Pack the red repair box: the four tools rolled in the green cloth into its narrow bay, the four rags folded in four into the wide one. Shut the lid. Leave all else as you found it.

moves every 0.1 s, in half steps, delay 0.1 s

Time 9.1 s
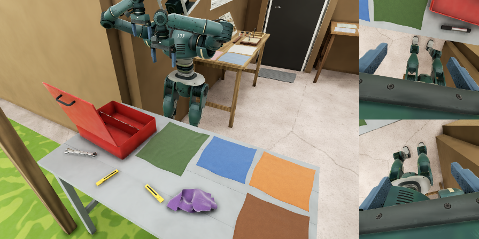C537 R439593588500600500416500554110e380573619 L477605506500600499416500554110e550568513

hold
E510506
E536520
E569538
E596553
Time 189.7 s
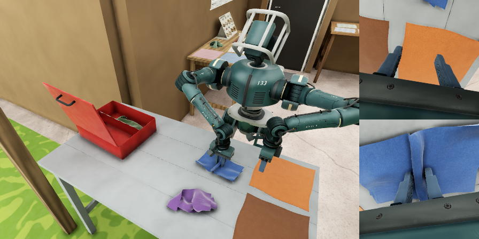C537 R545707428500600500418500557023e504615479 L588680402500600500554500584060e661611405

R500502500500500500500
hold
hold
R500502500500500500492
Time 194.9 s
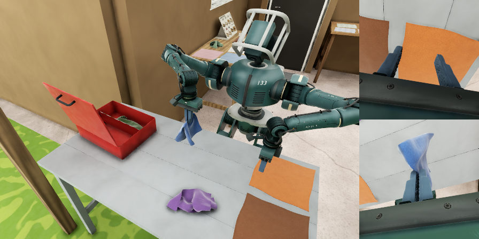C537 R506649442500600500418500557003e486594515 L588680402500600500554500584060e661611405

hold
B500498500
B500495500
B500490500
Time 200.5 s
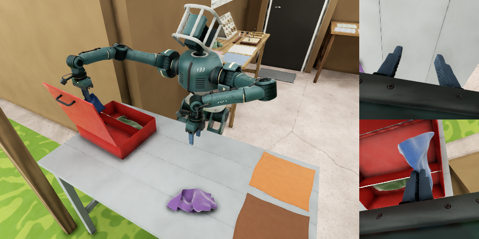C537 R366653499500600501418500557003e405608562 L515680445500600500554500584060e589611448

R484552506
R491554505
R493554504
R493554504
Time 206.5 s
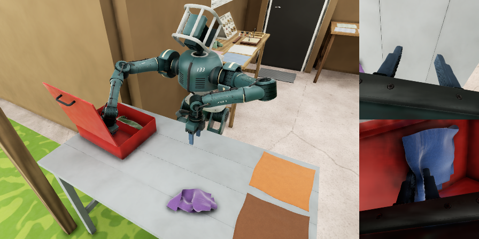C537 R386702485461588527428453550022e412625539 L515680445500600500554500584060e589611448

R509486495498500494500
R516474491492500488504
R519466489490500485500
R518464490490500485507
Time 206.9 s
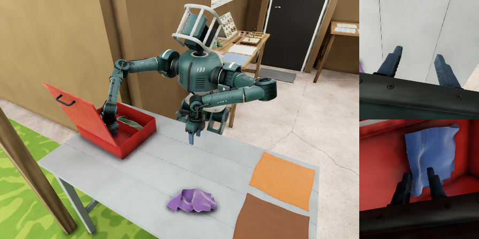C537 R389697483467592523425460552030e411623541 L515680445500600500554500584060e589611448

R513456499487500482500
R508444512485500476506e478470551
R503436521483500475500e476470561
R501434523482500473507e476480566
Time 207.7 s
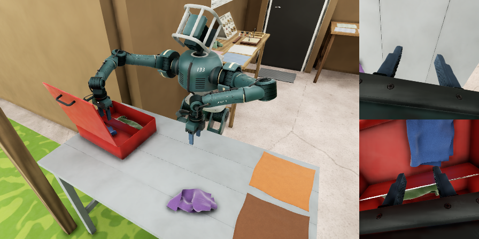C537 R391673489499600500418499557050e403615563 L515680445500600500554500584060e589611448

R500498500
hold
hold
hold
R500502500
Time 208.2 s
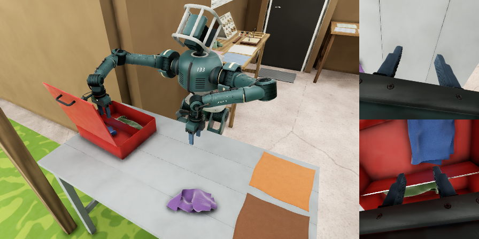C537 R391672489500600500418500557050e403615563 L515680445500600500554500584060e589611448

R500502500
R500502500
hold
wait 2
B500502500
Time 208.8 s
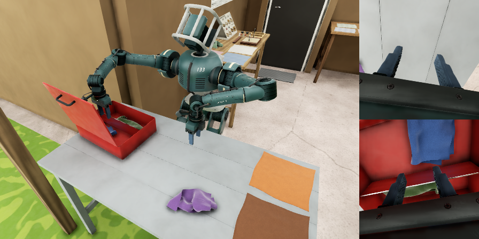C537 R391673489500600500418500557050e403615563 L515680445500600500554500584060e589611448

B500506500
B500511500
B500516500
B500521500
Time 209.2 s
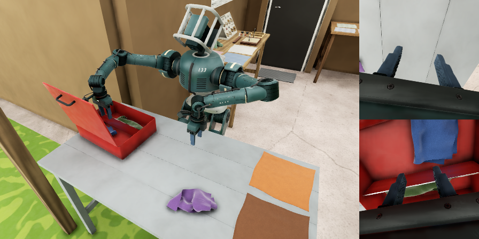C537 R394673487500600500418500557050e407615561 L519680443500600500554500584060e592611446

B499525500
B499529500
B500531500
B500534500
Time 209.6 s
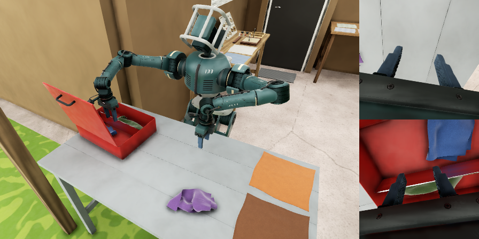C537 R404673481500600500418500557050e417615555 L529680437500600500554500584060e603611440

B500536500
B499537500
B499537501
B499537501
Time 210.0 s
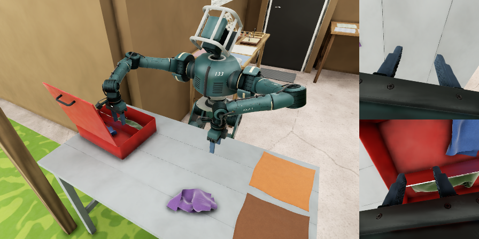C537 R418673472500600500418500557050e430615546 L542680428500600500554500584060e616611431

B500536500
B500535500
B500534500
B499531500
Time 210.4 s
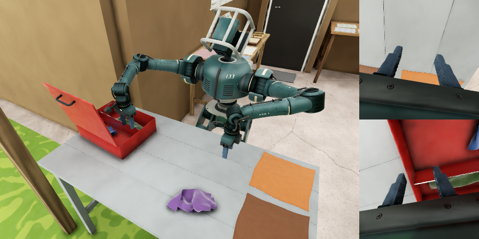C537 R431673464500600500418500557050e443615538 L555680420500600500554500584060e629611423

B499527500
B500523500
B500518500
B500513500
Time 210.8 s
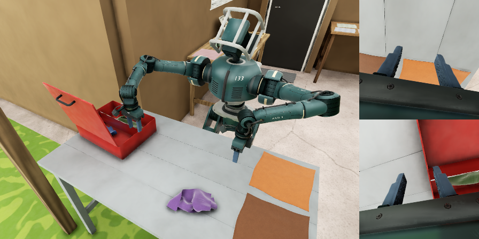C537 R440673458500600500418500557050e451615532 L564680415500600500554500584060e638611418

B500509500
hold
hold
hold
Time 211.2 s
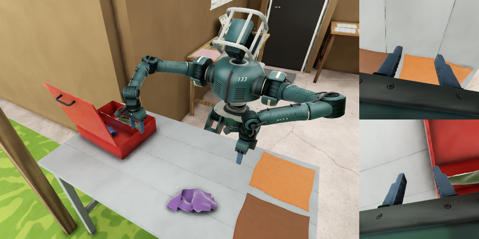C537 R441673457500600500418500557050e453615531 L566680413500600500554500584060e640611417

hold
hold
hold
E513493
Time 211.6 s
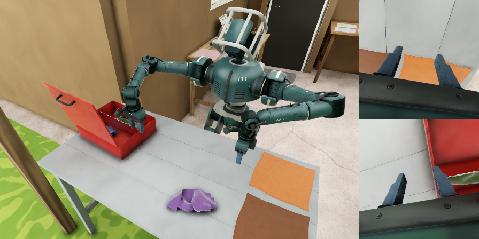C537 R441673457500600500418500557050e453615531 L566680413500600500554500584060e639611417

E535480
E554469
E556468
hold
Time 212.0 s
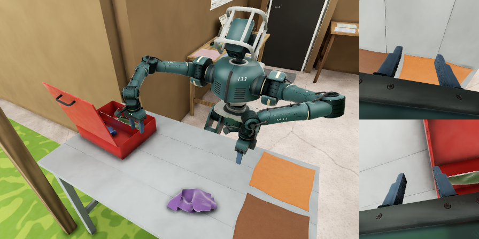C537 R441673457500600500418500557050e453615531 L566680413500600500554500584060e639611417

hold
hold
hold
hold
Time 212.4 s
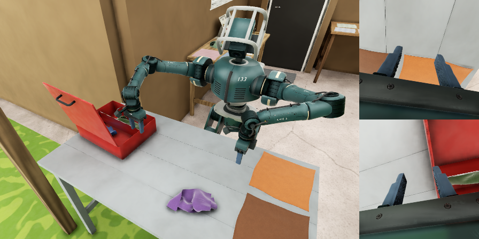C537 R441673457500600500418500557050e453615531 L566680413500600500554500584060e639611417

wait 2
R516500487500488500500 L479498472496500502497
R530500476500476500500 L457498446493500504500
R538502469500470500500 L447498435492500506500
R536502470500470500500 L449498436492500506497e454498494
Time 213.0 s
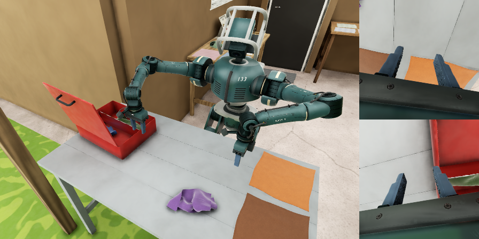C537 R445673454500600500412500547050e454615528 L560680406498600497554503584057e633612415

R539500471500470500500 L449496436492500506500
R537500472500470500500 L447496435491500505500
R536500470502470499500 L448498437491500505500
R536498470502470499500e515496468 L449496436492500506496
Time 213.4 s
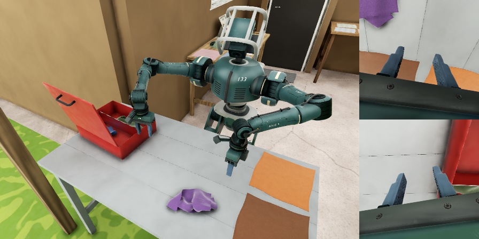C537 R453673448500600500403500526050e457615521 L549679392495600492554510584054e622613414

R537500472500470500500e514494470 L449496436492500506500
R536500473500472500500e514496475 L452498441491500505500
R520502483500484500500 L470498464493500504500
R506500495500494500500 L491500487
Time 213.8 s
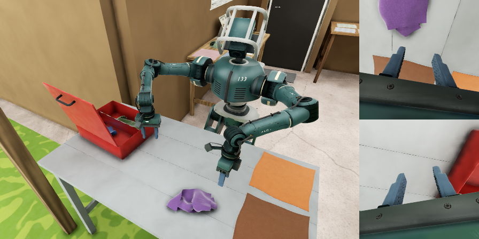C537 R461673442500600500400500505050e460614516 L539679380491599486553516583050e613615414

L499498498
hold
hold
hold
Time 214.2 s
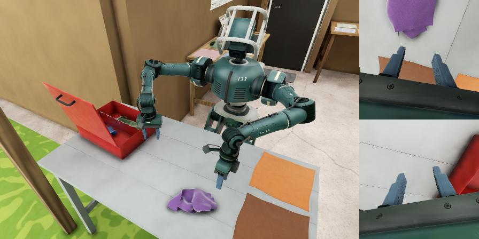C537 R461673441500600500400500504050e459614516 L538679379491598485553517583050e613615414

hold
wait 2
R514502484499486503500
R532506466497472504500
R542508458496466506500
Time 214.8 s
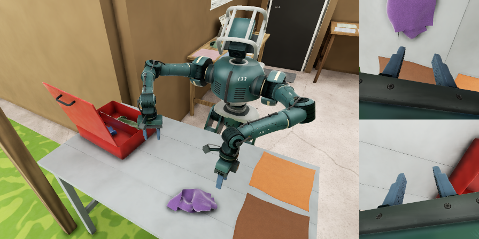C537 R464673438499600499400499494050e461615513 L538679379491598485553517583050e613615414

R540506459496464506500
R540506459498464505500
R540508459497466504500
R540508459496466505500e526498467
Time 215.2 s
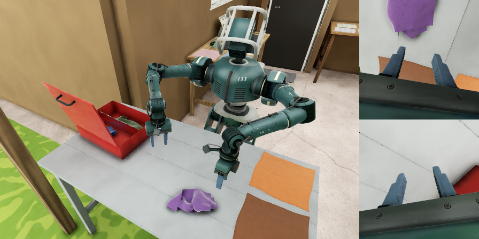C537 R473675429495600497405494469050e466616505 L538679379491598485553517583050e613615414

R538506460496466506500
R540506459496464506500
R540508459496464506500
R540508459496466506500
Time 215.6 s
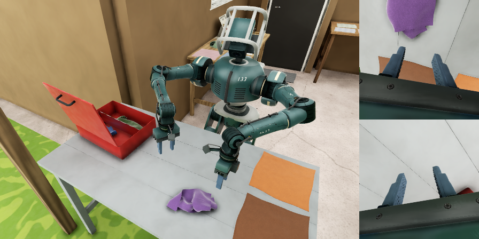C537 R481676421492599493417489445050e472617498 L538679379491598485553517583050e613615414

R540508459498466505500
R540506459497466504500
R540506459496466505500
R540508459496466506500
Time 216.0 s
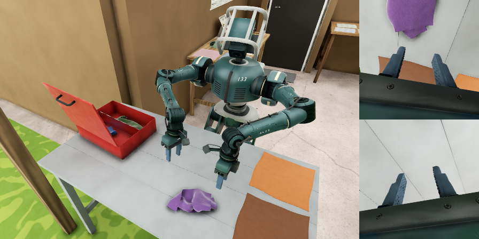C537 R490678412491599488434485426050e479619491 L538679379491598485553517583050e613615414

R538508460496466506500e537504472
R523504475497480504500
hold
R500500500
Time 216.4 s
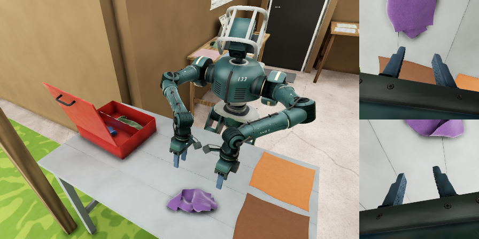C537 R495679406490598486447483417050e484620487 L538679379491598485553517583050e613615414

hold
R501500502 L500502500500496500500
R498500514502500499500 L493510504503478501500
R496500527504498498503 L488518506505460502500
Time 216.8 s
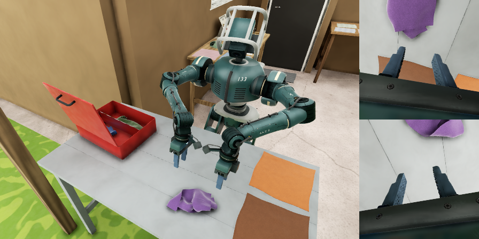C537 R495679407490599486447483417050e483619488 L538679379491599485547517586050e612615414

R495500534504500495500 L484520508507452501500e471502504
R498498535504500495500 L484520508507450501500e469502505
R498498535505500497500 L484520508505450502500e471504504
R498500535505500497500 L484522508505450502500e471508504
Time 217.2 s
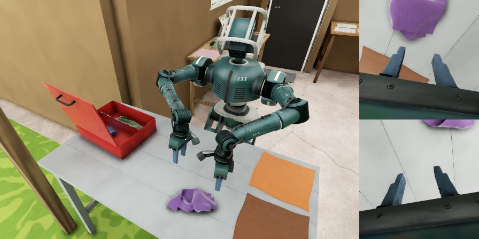C537 R494678415493599489447487416053e477618492 L534684381495599487513513598050e606616415

R498502535505500497500 L484522508507450501500
R497502533505500497503 L484522508507450501500
R497500533505500497500 L484522508505450502500
R497500533505500497500 L484520508505450502500
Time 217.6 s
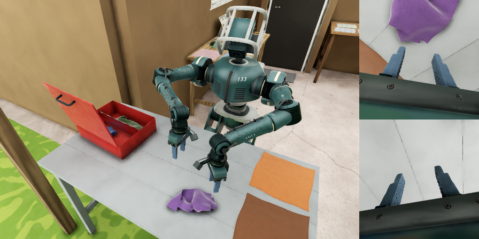C537 R494679422495600492446491416056e473618497 L531689382498600490476509597050e600619416

R498500535505500497500 L484520508507450501500
R496500536505500497500 L484520508507450501500e472512507
R497500533504500495500 L484520508505450502500e475506508
R497500533503500496503 L484520508505450502500
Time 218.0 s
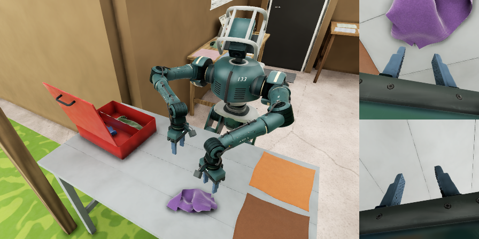C537 R493679429497600496446495416056e469617502 L527693384500600494442505581050e594621417

R497500533504500498500 L484522508505450502500
R497500533505500497504 L482522509505450502503
R498500535505500497500e486494521 L482520509507450501500
R497500533505500497500e488492520 L484518508507454501500
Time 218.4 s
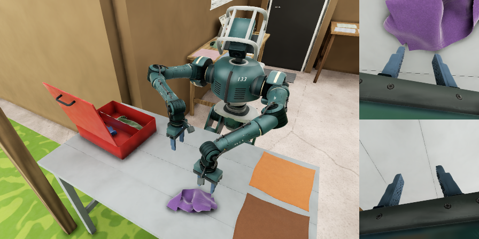C537 R492679437499600499446498416060e465617507 L524697386501600499416501554053e589625419

R498500519 L491510505503472501500
L496504502501490502500
hold
R500500500
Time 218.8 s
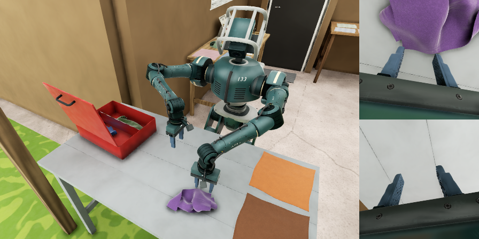C537 R492679439500600500446500416060e464616508 L523699387500600500410500543053e588627419

hold
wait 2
L498516501500494500500
L497530504500490500500
L496534505500488500500
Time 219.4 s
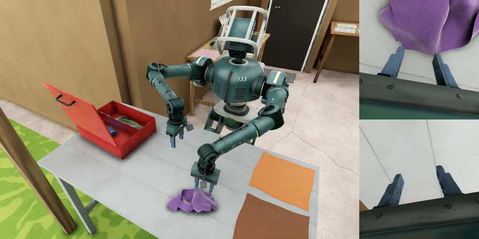C537 R492679439500600500446500416060e464616508 L522701387500600500409500541053e588628419

L497528504500490500500
L499522503
L498514501500498500500
L497512499
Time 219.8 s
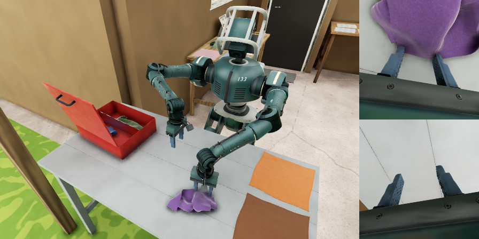C537 R492679439500600500446500416060e464616508 L522706388500600500407500535053e587631420

L500510500500500500497
L500506500
hold
L500504500500500500500
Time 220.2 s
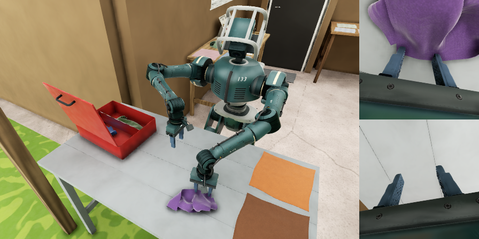C537 R492679439500600500446500416060e464616508 L522708387500600500406500535050e586632420

hold
hold
L500504500500500500503
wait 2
L501504502501500502497
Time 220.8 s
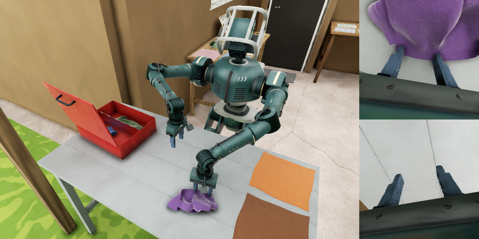C537 R492679439500600500446500416060e464616508 L522708387500600499406500535053e586632420

hold
hold
L498504501502500499497
hold
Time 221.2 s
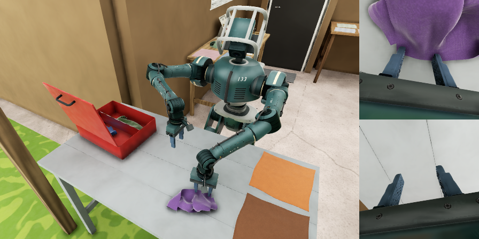C537 R492679439500600500446500416060e464616508 L522708387500600499406500535047e586632420

hold
L501504502501500502496
hold
hold
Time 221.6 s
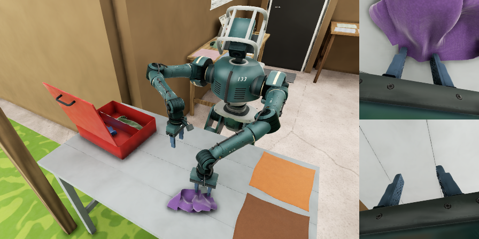C537 R492679439500600500446500416060e464616508 L522708387500600500406500535043e586632420

L498504501500502500496
hold
hold
L501504502503500501496
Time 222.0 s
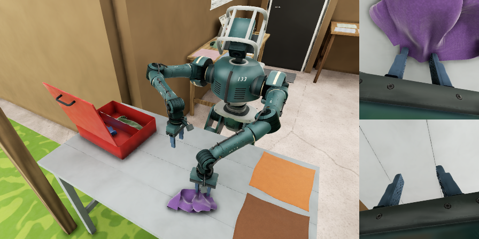C537 R492679439500600500446500416060e464616508 L522708387500600499406500535039e586632420

hold
hold
L501504502500500500493
hold
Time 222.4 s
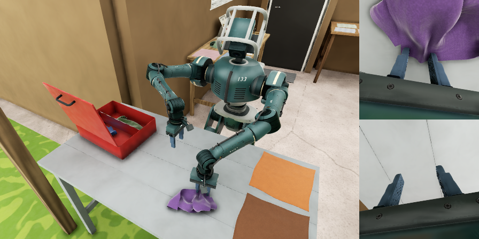C537 R492679439500600500446500416060e464616508 L522708387500600500406500535031e586632420

L498504501
hold
hold
L501504502502500499494
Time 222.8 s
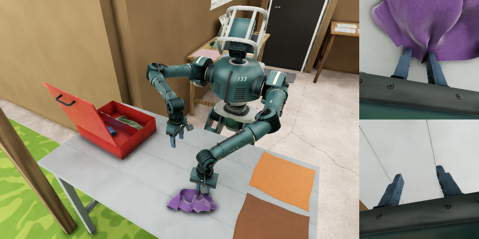C537 R492679439500600500446500416060e464616508 L522708387500600499406500535028e586632420

hold
hold
L498504501501500502494
hold
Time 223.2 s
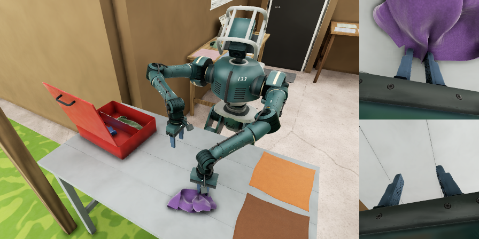C537 R492679439500600500446500416060e464616508 L522708387500600500406501535018e586632420

hold
L501504502500502500492
L501504502500502500492
hold
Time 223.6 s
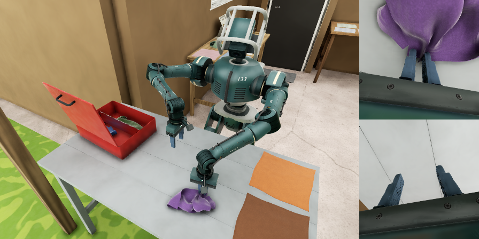C537 R492679439500600500446500416060e464616508 L522708388500600500406500535008e586632420

L500504500502500499495
hold
hold
hold
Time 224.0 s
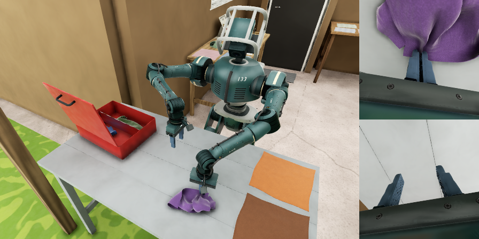C537 R492679439500600500446500416060e464616508 L522708388500600500406500535002e586632420

hold
L506476508500502500500e512470496
L511450517500506500500
L514434520500510500500
L515434521500510500500
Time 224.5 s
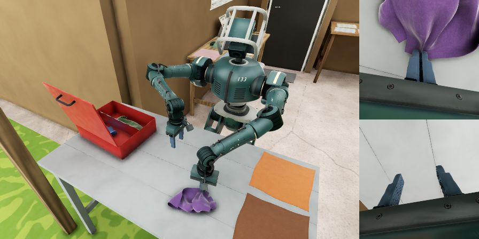C537 R492679439500600500446500416060e464616508 L523701390500600500408500538002e590624418

L516434523500510500500
L516432528500512500500
L518432531502514499500e532452501
L522430534502514499500e533450503
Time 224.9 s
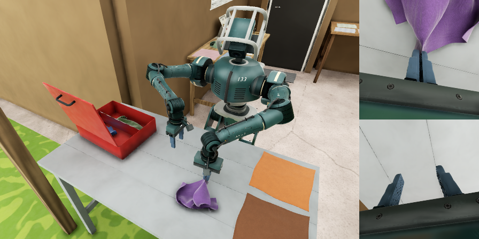C537 R492679439500600500446500416060e464616508 L526687395500600499411500546002e597614418

L522432534502514499500e533458503
L522432534500514500500e534460505
L522432534500516500500e530460507
L522432534500516500500e529462508
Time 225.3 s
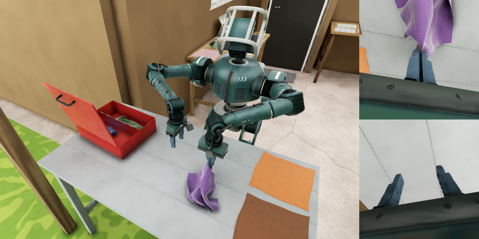C537 R492679439500600500446500416060e464616508 L531672402500600500416500555002e605605419

L524432535502514499500e530464510
L523434536502514499500
L522432534500514500500
L520436530500514500500
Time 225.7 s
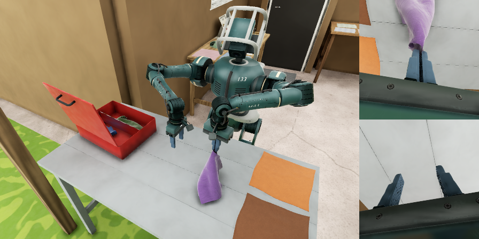C537 R492679439500600500446500416060e464616508 L536657410500600500423500564002e611598421

L513460520
L504488507501504497500
hold
L499502498500500500500
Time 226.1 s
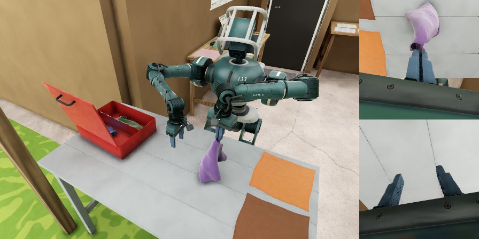C537 R492679439500600500446500416060e464616508 L538650413500600500426500568002e612596422

hold
hold
hold
hold
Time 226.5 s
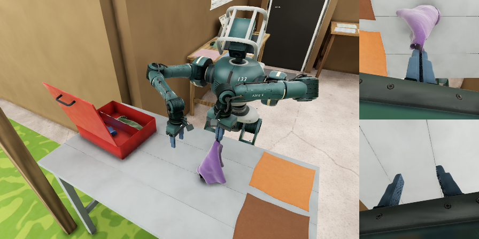C537 R492679439500600500446500416060e464616508 L538650413500600500426500567002e613596422

hold
hold
hold
hold
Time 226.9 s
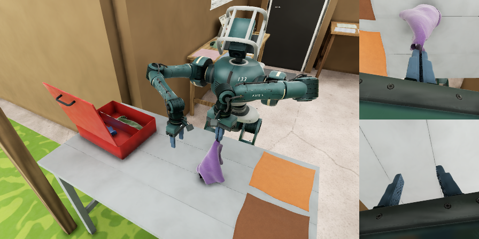C537 R492679439500600500446500416060e464616508 L538650413500600500426500567002e613596422

hold
hold
hold
hold
